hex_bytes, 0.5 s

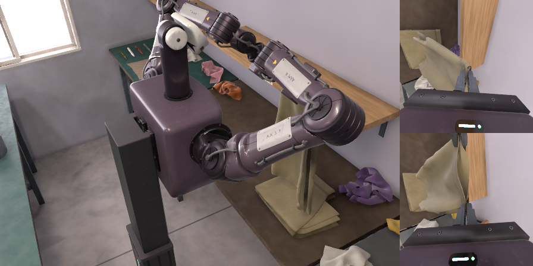R 308 631 1024, 52 71 48, 65 -69 31, 4. L 245 631 1154, 69 71 14, 65 -70 31, 6. Base. Camera 1176, -4 59 80, 100 7 0

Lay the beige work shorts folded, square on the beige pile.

800800800800800800FFF800800800800800800EEC800800800
